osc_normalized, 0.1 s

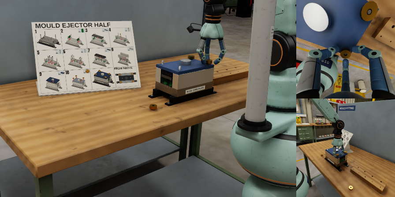R 352 -76 1049, -1 -1 -100, -9 -100 1, 39, tips 0 -27 147, 24 14 147, -24 14 146. Base. Camera -540 973 1380, 72 -60 -35, -63 -78 4

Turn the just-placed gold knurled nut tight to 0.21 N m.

[0.003, -0.006, 0.001, 0.001, -0.002, 0.360, 0.45, 0.000, 0.000, 0.000, 0.000, 0.000, 0.000, 0.000, 0.000, 0.000, 0.000, 0.000, 0.000]
